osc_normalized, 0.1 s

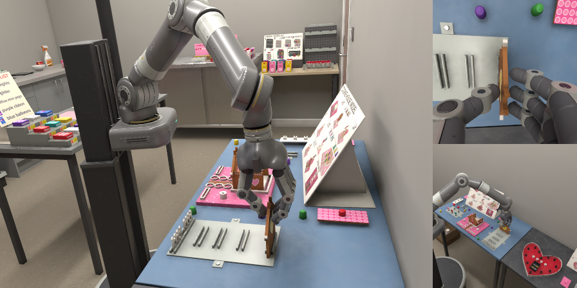R 471 -523 106, 10 -3 -99, 97 -24 10, 13, tips 0 -19 176, 30 16 178, 0 17 178, -30 16 178. Base. Camera 410 -1261 546, -6 94 -34, 100 4 -9

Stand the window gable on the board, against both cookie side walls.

[0.000, 0.000, 0.000, 0.000, 0.000, 0.000, 0.94, 0.000, 0.008, 0.000, 0.000, -0.009, 0.000, 0.000, -0.009, 0.000, 0.000, -0.009, 0.000, 0.000, 0.000, 0.000]
